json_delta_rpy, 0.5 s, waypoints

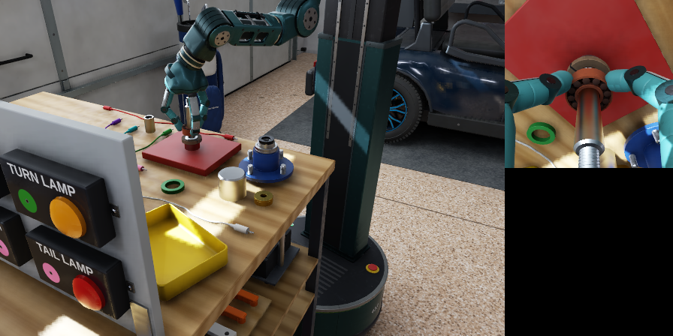R 491 -77 917, 0 0 -100, -61 79 0, 35, tips 0 -25 151, 22 13 151, -23 13 151. Base. Camera 1040 665 1308, -63 -61 -49, -70 72 0

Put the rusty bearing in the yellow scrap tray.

{"arm": {"position": {"x": 0.8, "y": 0.5, "z": 18.5}, "rotation": {"roll": 0.0, "pitch": -0.2, "yaw": 0.0}, "grip": 0.13, "thumb": {"thumb_x": 0.0, "thumb_y": 35.1, "thumb_z": -22.0}, "index": {"index_x": -42.5, "index_y": -24.5, "index_z": -36.5}, "middle": {"middle_x": 43.0, "middle_y": -25.0, "middle_z": -37.5}}, "base": {"forward": -0.2, "left": 0.0, "turn_left": 0.0}}
